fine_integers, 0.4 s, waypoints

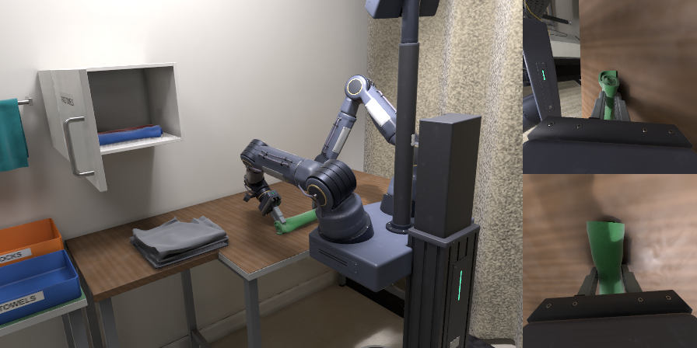R 439 -91 24, 18 0 -98, -98 -1 -18, 41. L 458 87 30, -77 -2 -64, 64 1 -77, 14. Base. Camera -718 958 665, 80 -53 -28, -57 -82 -6
43914,-9117,2427,-21357,21182,-1867,4135,45836,8748,3029,-16831,-17215,8117,1444,0,0,0

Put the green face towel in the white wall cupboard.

43981,-9110,2425,-21356,21181,-1863,3835,45853,8738,3014,-16833,-17223,8105,1165,-10,26,0
